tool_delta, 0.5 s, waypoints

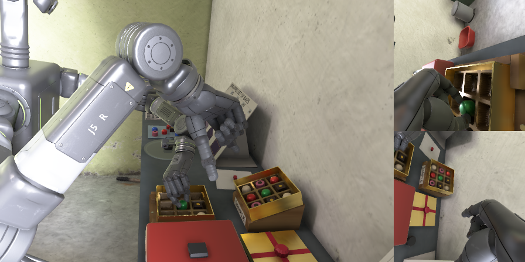R 66 215 450, 48 85 -22, 42 0 91, 72, tips 15 -12 123, 16 105 124, 6 44 75, -10 40 66, -21 39 60. L -1 496 735, 36 88 -30, 59 3 81, 10, tips 15 -29 124, 16 -64 125, 7 -45 65, -10 -42 57, -22 -41 53. Base. Camera 542, 3 35 94, 100 -8 0

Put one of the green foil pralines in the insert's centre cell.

R500500500500500500499t500500500i500500500m500499500r500500500l499500501 L501500503499500499505t500504500i500496500m500500501r500501501l500500500 B500499500
